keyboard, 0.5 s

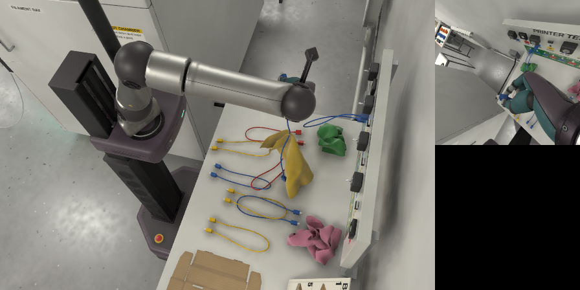R 70 774 648, -49 43 76, 79 58 18, 0, tips 14 39 124, 16 59 126, 7 45 62, -10 43 55, -22 42 50. Base. Camera 1276, -12 85 51, 99 14 0

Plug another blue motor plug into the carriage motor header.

> a18 r13 w12 e5 j4
